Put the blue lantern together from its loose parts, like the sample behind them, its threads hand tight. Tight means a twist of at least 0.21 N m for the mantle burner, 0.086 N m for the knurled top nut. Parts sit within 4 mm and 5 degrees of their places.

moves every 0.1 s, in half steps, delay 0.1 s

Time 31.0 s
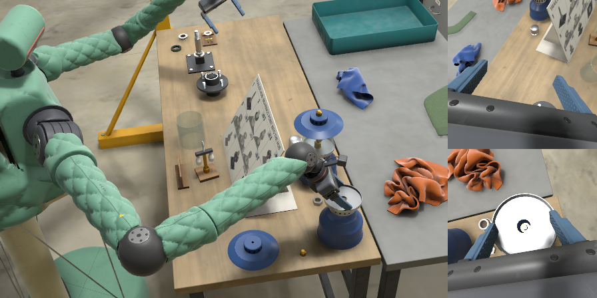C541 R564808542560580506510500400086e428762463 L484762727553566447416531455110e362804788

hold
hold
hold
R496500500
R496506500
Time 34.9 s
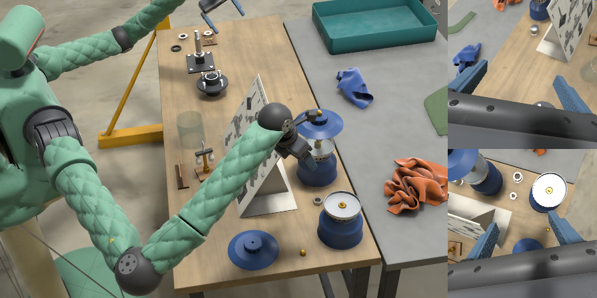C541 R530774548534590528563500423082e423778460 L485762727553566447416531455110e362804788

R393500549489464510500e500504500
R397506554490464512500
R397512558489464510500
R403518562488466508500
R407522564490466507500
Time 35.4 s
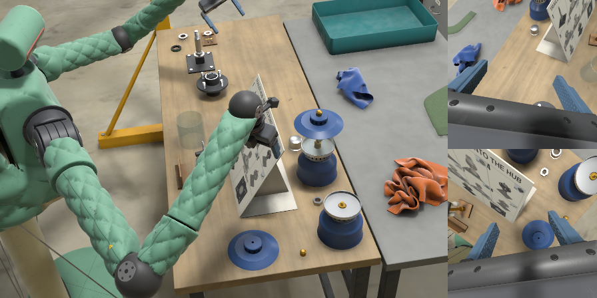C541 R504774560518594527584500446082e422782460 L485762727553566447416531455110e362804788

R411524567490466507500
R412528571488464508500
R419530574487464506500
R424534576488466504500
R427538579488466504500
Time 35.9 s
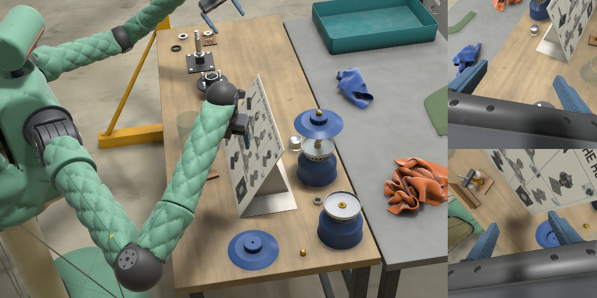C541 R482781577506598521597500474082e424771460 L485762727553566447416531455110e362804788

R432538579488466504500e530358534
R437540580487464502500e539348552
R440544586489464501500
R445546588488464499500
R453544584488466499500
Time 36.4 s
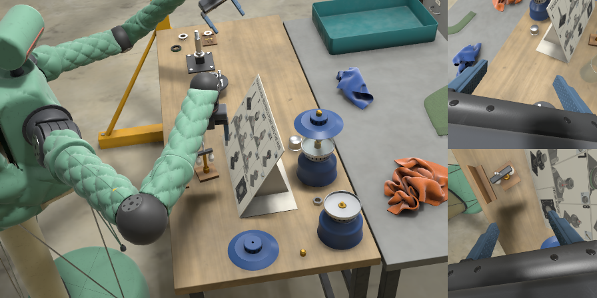C541 R465792597500600510600500506082e432736470 L484762727553566447416531455110e362804788

R461544578491470500500
R470540569493474499500
R479532548495480498500
R487524529497486499500
R492512511
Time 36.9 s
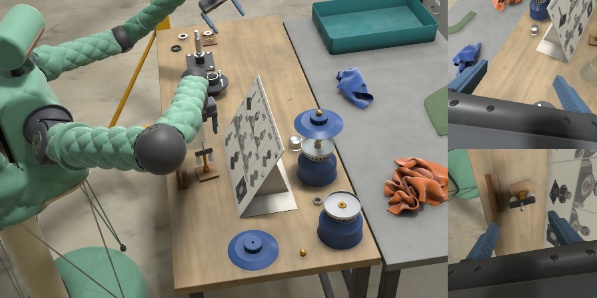C541 R457803615500600500595500531082e444710495 L485762727553566447416531455110e362804788

hold
hold
hold
L497498504
hold
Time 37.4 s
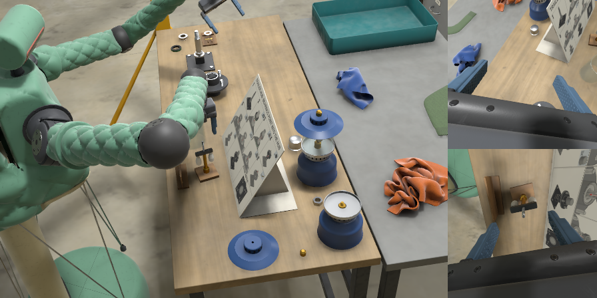C541 R456805617499600500594500534082e445709497 L484762727553566447416531455110e362804788

R499498503
Re512502514
hold
R498496501
hold
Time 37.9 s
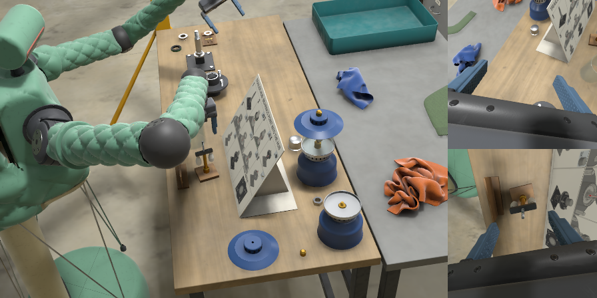C541 R456805617499600500594501534082e446710497 L485762727553566447416531455110e362804788

hold
R497506499
R497516499499500498500
R497534499
R497548499
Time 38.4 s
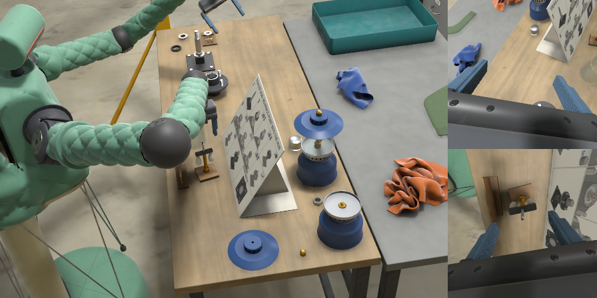C541 R456807617500600500594500534082e446710498 L485762727553566447416531455110e362804788

R497558499e530520525
R497558499
R497546499
R496532500
R496514500
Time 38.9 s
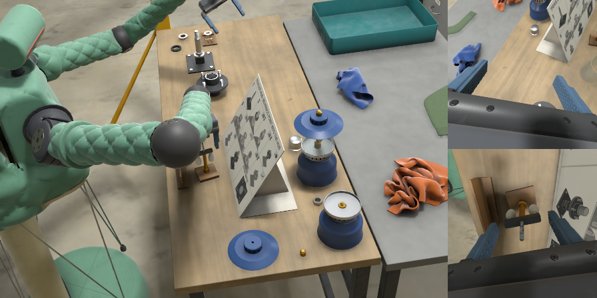C541 R457822617500600500594500533082e451713502 L485762727553566447416531455110e362804788

R496506500
hold
hold
R498498501499502498475
hold
R498496501500500500500
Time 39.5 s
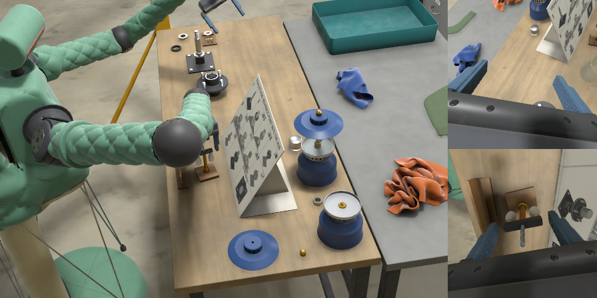C541 R456823617500600500594500533082e452714503 L485762727553566447416531455110e362804788

hold
R497496499
hold
R496496500500500500495
R496490502
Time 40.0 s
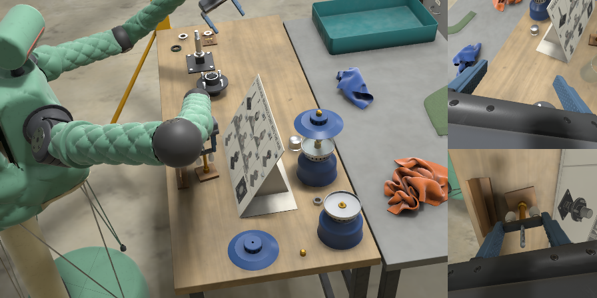C541 R456824617500600500594500533062e452714503 L485762727553566447416531455110e362804788

R498482501
R498470501
R497462499
R496454500
R496450502
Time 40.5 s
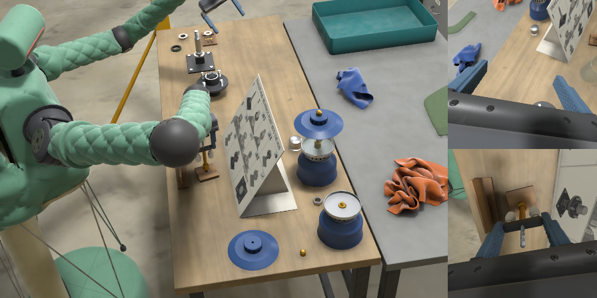C541 R456819617500600500594500533062e450713501 L485762727553566447416531455110e362804788

R498460501
R498474501
hold
hold
hold
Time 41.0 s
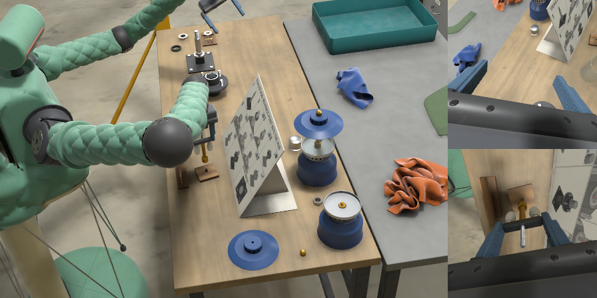C541 R456811617500600500594500533062e447710499 L485762727553566447416531455110e362804788

hold
R496494500
Re509506509
R496496500
hold
hold
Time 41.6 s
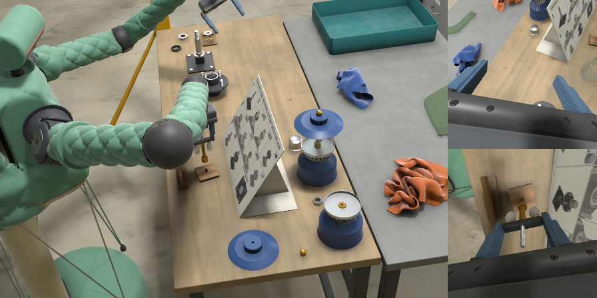C541 R456811617500600500594500533062e447711499 L485762727553566447416531455110e362804788

hold
R499484498499498498500
R503468496499494498500
R516444487500488500500
R529428477500484500500
R545416464500480500500
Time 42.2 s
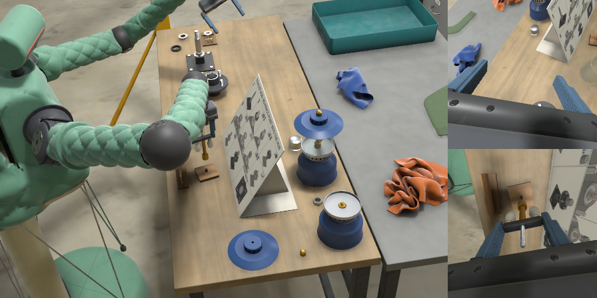C541 R458806615500600500593500537062e445711496 L485762727553566447416531455110e362804788

R555412457500478500500e479522462
R562414454500478500500e482522469
R564420453499478498500e486518476
R567424451497478499500e489514483
R569424450497478499500
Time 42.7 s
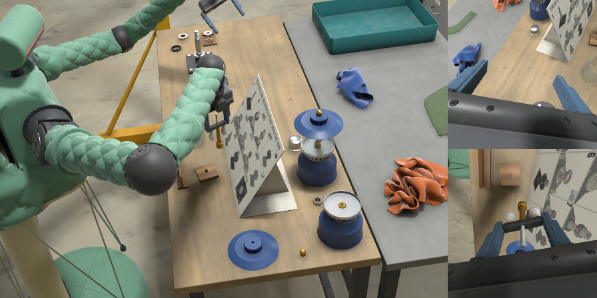C541 R473784605500600501584499554062e437718483 L485762727553566447416531455110e362804788

R572426446499478498500
R573430445499478498500
R574434443499478498500
R576434442499478498500
R576440442499478498500e509496509
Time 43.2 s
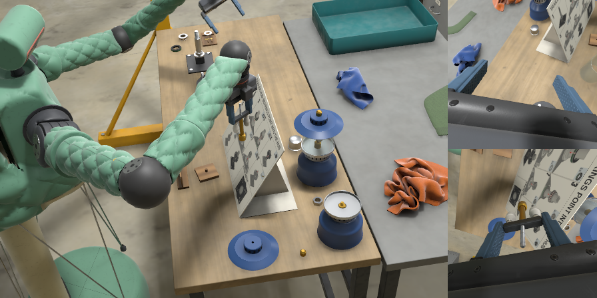C541 R493766591500600501571499570062e434722478 L485762727553566447416531455110e362804788

R579442443498478501500e513492513
R581446439498478501500
R583450438499476498500
R584454436499476498500
R584462436499478498500
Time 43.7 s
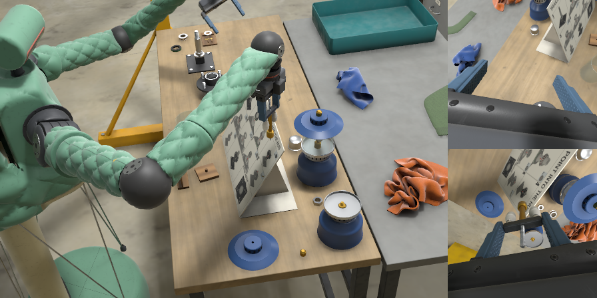C541 R514753575500600501555499583062e434721478 L485762727553566447416531455110e362804788

R588468434499478498500
R588480434498478496500e528486533
R589492433496478497500e534490537
R589506436497478499500
R584524440499478498500
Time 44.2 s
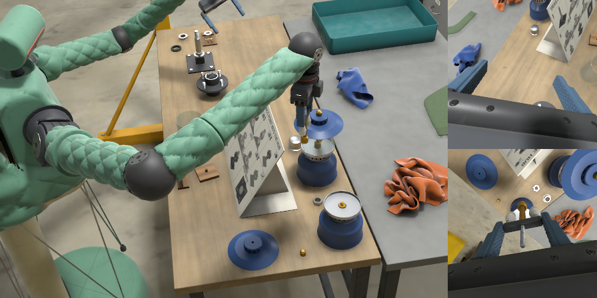C541 R538747558500600501537499593062e438719483 L485762727553566447416531455110e362804788

R578546441499478498500
R566568449499478498500
R555584457499476498500
R538596470499476498500e532536515
R527604478499478498500e528540511
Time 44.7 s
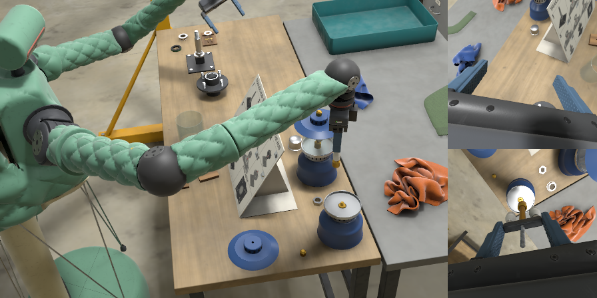C541 R557761545500600501518499598062e444722487 L485762727553566447416531455110e362804788

R514600488499480498500e525536510
R506588495499482498500
R499564498499486498500
R497538499500492500500
R496512502
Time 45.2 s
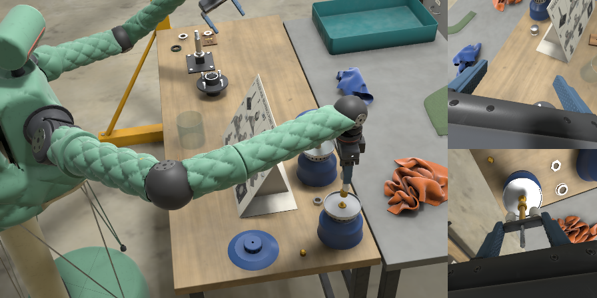C541 R562786541500600500500500600062e446731485 L485762727553566447416531455110e362804788

hold
hold
hold
hold
R494502501
R489508501
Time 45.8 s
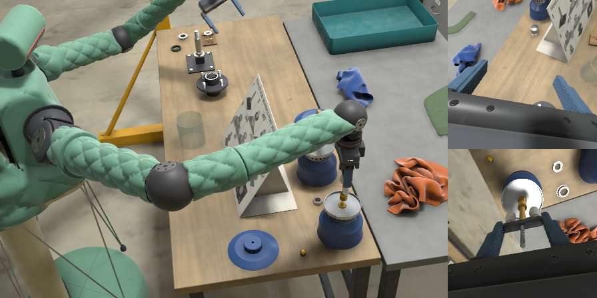C541 R562788541500600501499499600062e446732486 L485762727553566447416531455110e362804788

R489514501499500498500
R494516501
R496514500
R496510500
R496504500
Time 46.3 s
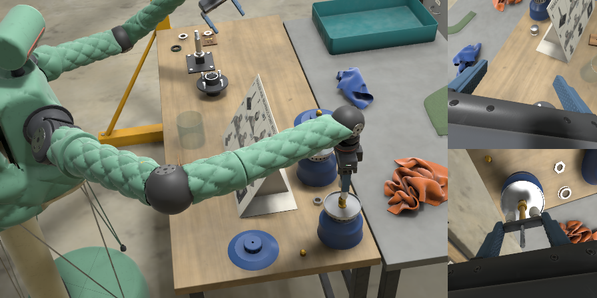C541 R561793542501600500499500600062e446733485 L485762727553566447416531455110e362804788

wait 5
R496494500
hold
hold
R496496500
R496498500500508500500
R496498500500546500500
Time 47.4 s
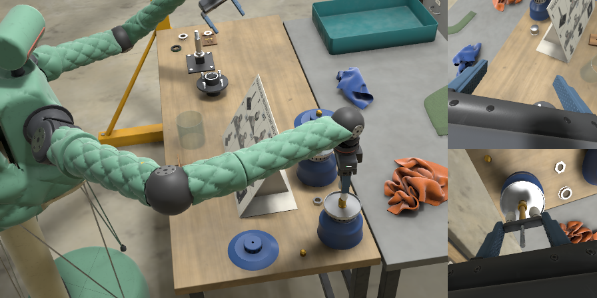C541 R561794541501600500499500600062e446734484 L485762727553566447416531455110e362804788

R496496500500588500500e517492521
R496496500500610500500
R496496500500614500500
R496496500500616500500
R496496500500616500500e516484523
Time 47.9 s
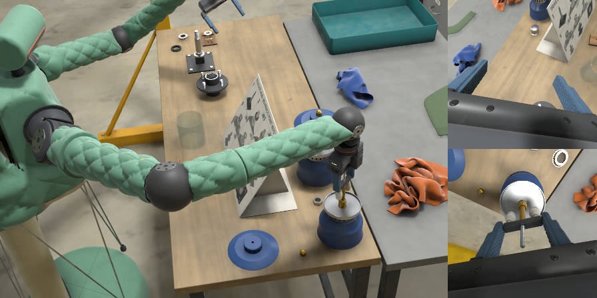C541 R562794542501600500573500568062e446732485 L485762727553566447416531455110e362804788

R496496500500618500500
R496496500500618500500
R495496498498618501500e515482526
R495496498498616501500
R495496498498616501500
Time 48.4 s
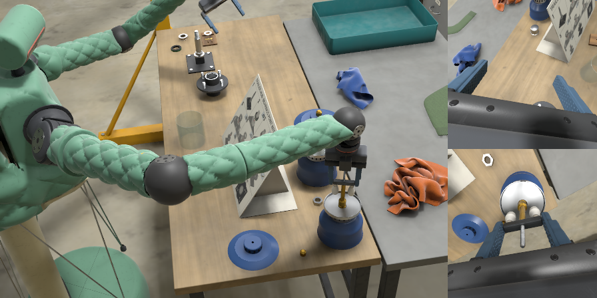C541 R562794542500600499596500471062e446728487 L485762727553566447416531455110e362804788

R493496499498618501500e517478530
R493496499498618501500
R493496499498618501500
R495496498498614501500e517480530
R495496498500616500500
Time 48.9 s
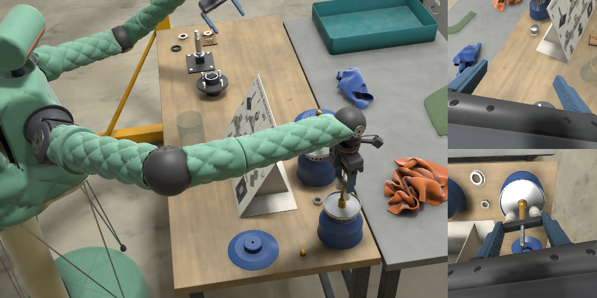C541 R562794542500600499523500403062e446723489 L485762727553566447416531455110e362804788

R495496498500618500500
R494496501498618501500
R494496501498616501500e514476533
R492496502500616500500
R494496501501616502500
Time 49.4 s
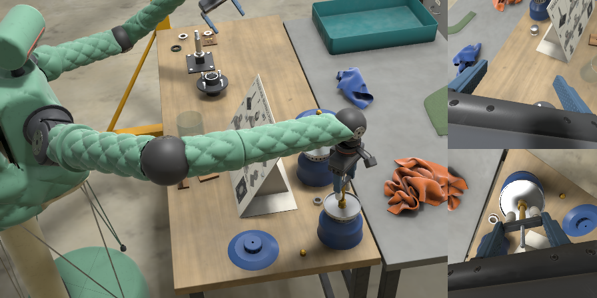C541 R562794541500600501427500431062e445717492 L485762727553566447416531455110e362804788

R494496501499616503500
R494496501499616503500e515472539
R492496502498618501500
R494496501499616503500
R494496501499608503500e519472547
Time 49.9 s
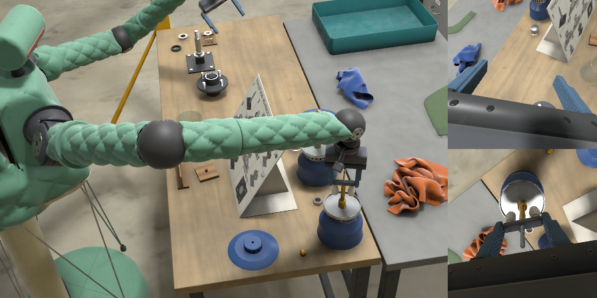C541 R562794541500600501404500529062e444709497 L485762727553566447416531455110e362804788

R495496503501568502500
R495496503501528502500
hold
hold
R495496503500500500516
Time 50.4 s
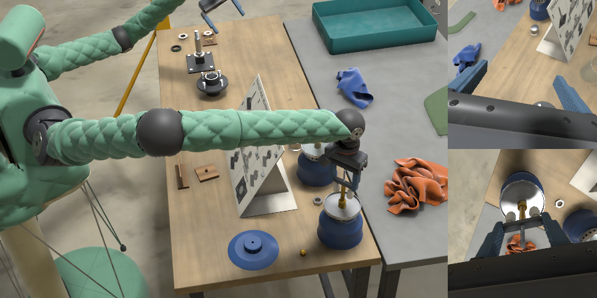C541 R562794541500600501424500565062e444703501 L485762727553566447416531455110e362804788

hold
hold
hold
R496494500500492500500
R496494500500456500500
R496494500500416500500
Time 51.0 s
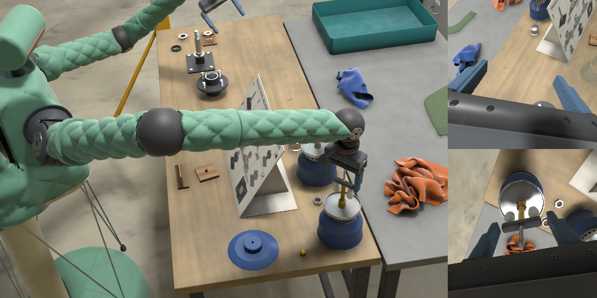C541 R561795541500600501423500564078e444703501 L485762727553566447416531455110e362804788

R497496499500396500500
R497496499500392500500e522544491
R496496500500394500500
R496496500500392500500
R496494502500394500500
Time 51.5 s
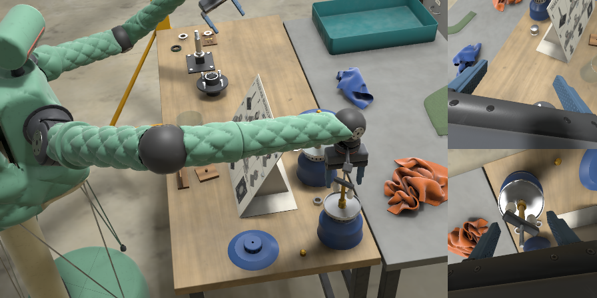C541 R561795541499600501402499481078e445712495 L485762727553566447416531455110e362804788

R496494502500390500500e520534504
R496496500500390500500
R497496499502392499500
R498494501501392497500
R496496500499390498500e518524504
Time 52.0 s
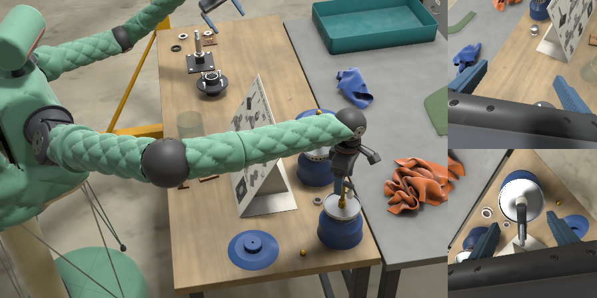C541 R562794541499600500460500408078e446719491 L485762727553566447416531455110e362804788

R496496500500392500500
R497494499500392500500
R497496499500392500500
R496494502500390500500e516520510
R496494502500392500500
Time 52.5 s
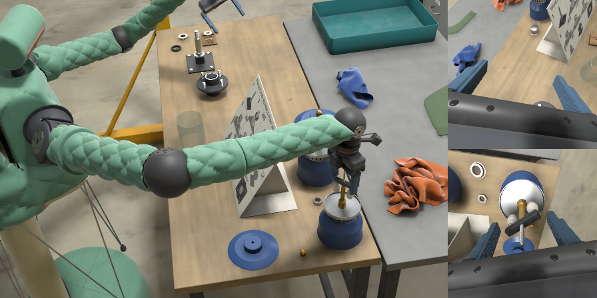C541 R562794541499600499554500416078e446724489 L485762727553566447416531455110e362804788

R497496499500394500500
R496496500500390500500
R496494500500390500500e516516510
R496494500500390500500
R497494499500394500500
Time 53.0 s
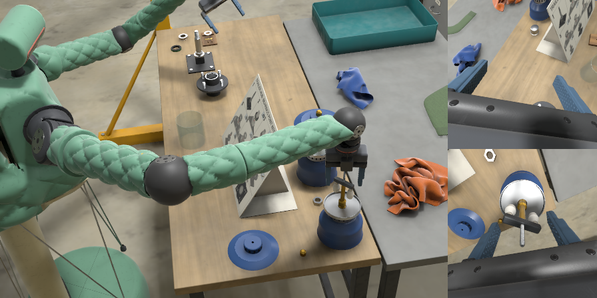C541 R562794541500600499600500499078e446729487 L485762727553566447416531455110e362804788

R498496501500392500500
R496496502500400500500e519510515
R496496500500434500500
hold
hold
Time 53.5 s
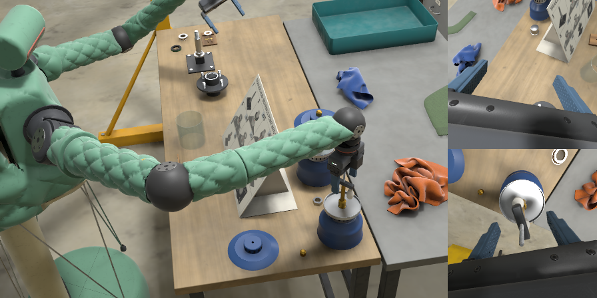C541 R562794541501600500566500575078e446732485 L485762727553566447416531455110e362804788

R496494502500500500460
R496494502500500500460
R496496502500500500460
R496496500500500500460
R496496500500500500472
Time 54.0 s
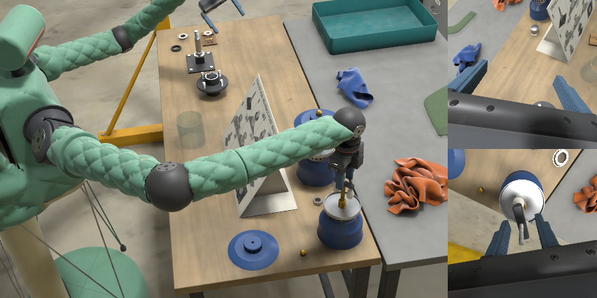C541 R562794541501600500565500576038e446732485 L485762727553566447416531455110e362804788

hold
hold
hold
R496496502500508500495
R496496502500544500500
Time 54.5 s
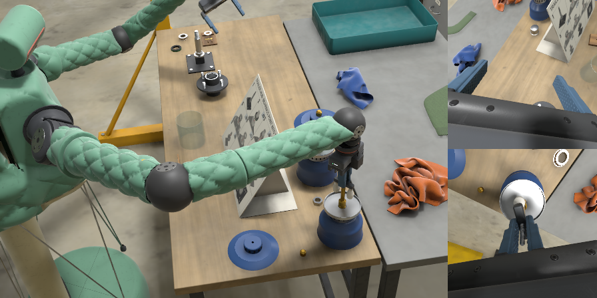C541 R562794541501600500565500576014e446732485 L485762727553566447416531455110e362804788

R496496502500584500500
R496498502500606500500e516486523
R496498502500608500500
R496498502500608500500
R498498501500608500500e517484525
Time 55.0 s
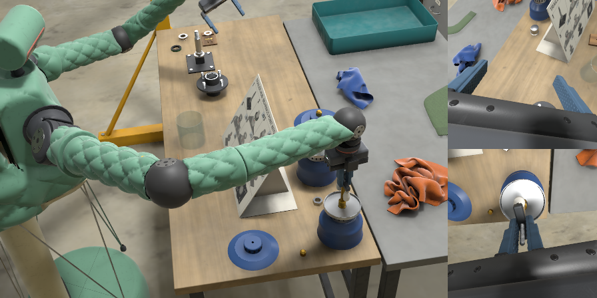C541 R562794541500600499599500517014e446729487 L485762727553566447416531455110e362804788

R498498501500610500500
R498498501499610498500
R496498502499608498500e513484522
R498498501499608498500
R498498501500612500500
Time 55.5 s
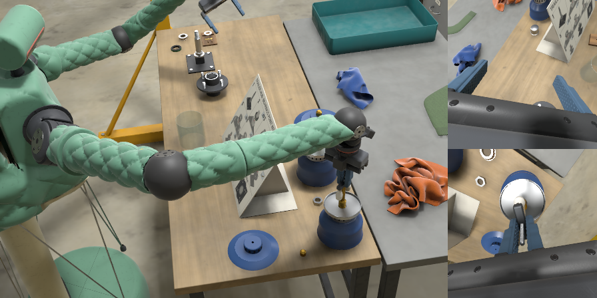C541 R562794541499600500570500428014e446725488 L485762727553566447416531455110e362804788

R498498501500610500500e515482526
R498498501499612498500
R497500499499612498500
R497500499499612498500e513480527
R498498501500608500500
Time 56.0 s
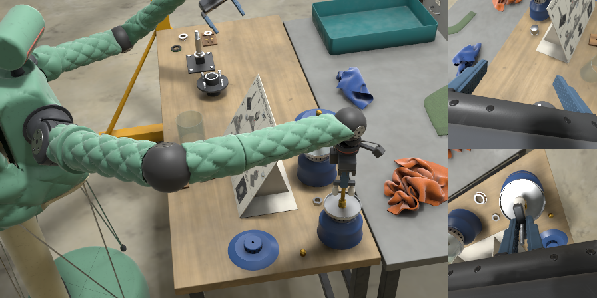C541 R562794541499600500478500402014e446720491 L484762727553566447416531455110e362804788

R498498501500610500500
R497498499500610500500e516476532
R497498499500612500500
R497498499500612500500
R497498499498610501500e517474538
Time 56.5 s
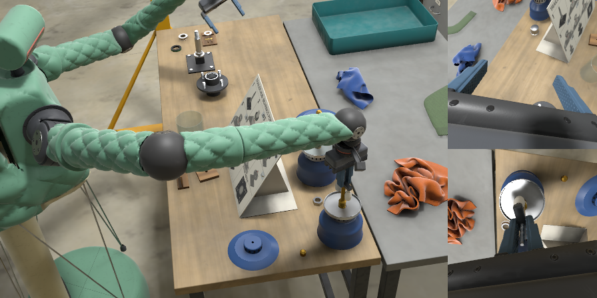C541 R562794541500600501407500464014e445714494 L485762727553566447416531455110e362804788

R497498499498612501500
R497498499498612501500
R497498499498602501500
R497498499497566499500
R496498497497526499500
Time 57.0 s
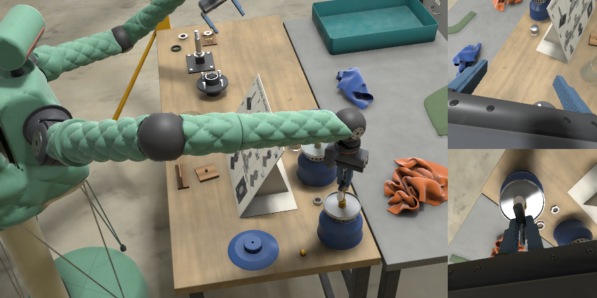C541 R562794542500600501417499556014e445705500 L485762727553566447416531455110e362804788

hold
hold
R497498499500500500540
R497498499500500500540
R497498499500500500540
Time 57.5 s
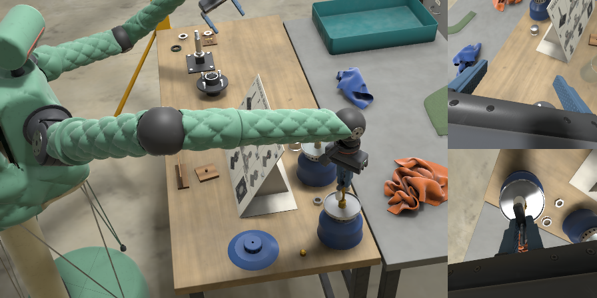C541 R562794541500600501424500565014e445703501 L485762727553566447416531455110e362804788

R497498499500500500540
R496494500500500500540
R494494501499500498523
hold
R496494502
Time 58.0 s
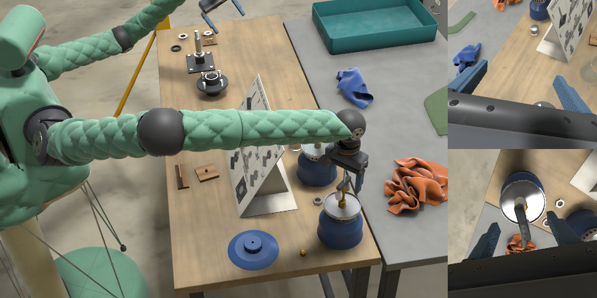C541 R562795541501600501424500565078e445703501 L485762727553566447416531455110e362804788

R498494501500492500500
R498496501500456500500e521528503
R496496500500416500500
R495496498500396500500
R495496498500394500500e521542492
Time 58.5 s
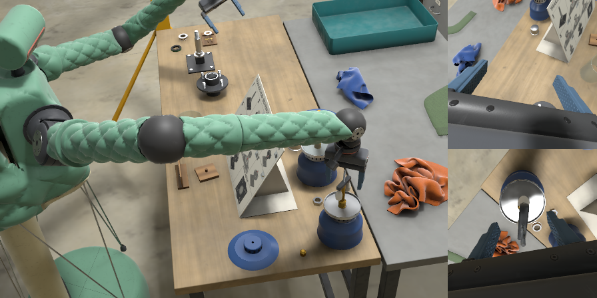C541 R562795541500600501405500530078e445707498 L485762727553566447416531455110e362804788

R496496500500392500500
R496494502499392498500
R496494502499390498500e521534501
R495494503500390500500
R495498498500392500500
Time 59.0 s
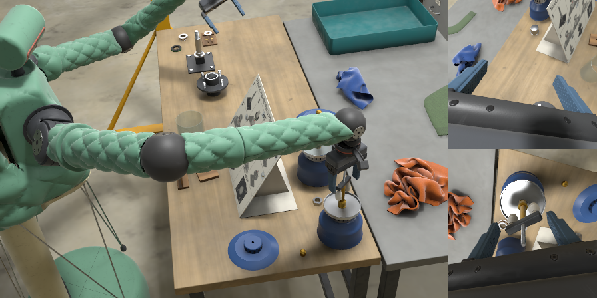C541 R562794541500600500422500438078e445715493 L485762727553566447416531455110e362804788

R496494500500392500500
R496496500500394500500e519526506
R496496500500392500500
R496496500500392500500
R496494500500392500500
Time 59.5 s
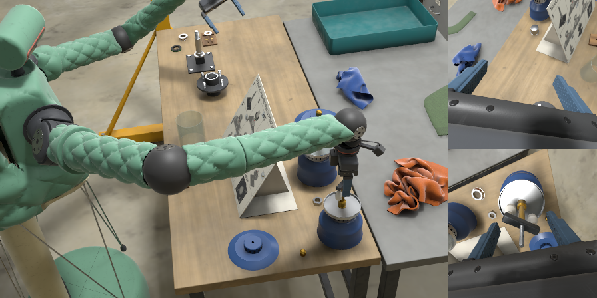C541 R562795541499600500508500400078e446722490 L485762727553566447416531455110e362804788

R496496500500390500500e518522509
R496496500500390500500
R496496500502392499500
R496494500502392499500
R496496500500394500500e517514512
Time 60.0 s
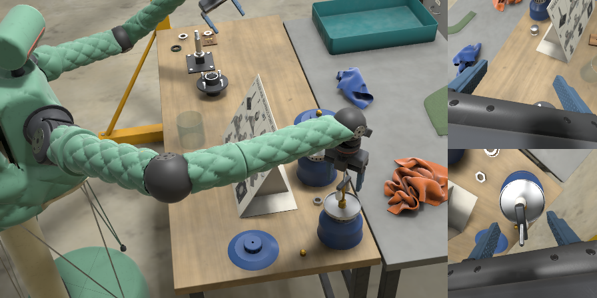C541 R562795541500600500587500452078e446727487 L485762727553566447416531455110e362804788

R496494502500392500500
R496496500500390500500
R496494500500390500500e515512513
R496496500500392500500
R497496499500398500500
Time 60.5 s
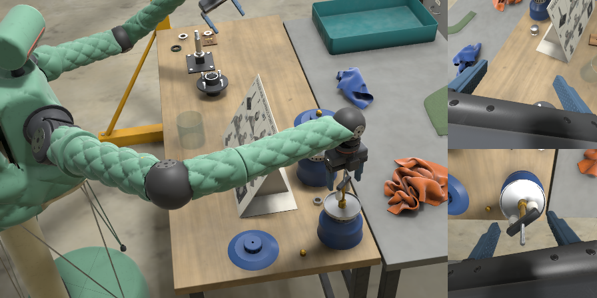C541 R562794541500600500589500546078e446731486 L485762727553566447416531455110e362804788

R497494499500436500500
R496494500500474500500
hold
R496494502500500500479
hold
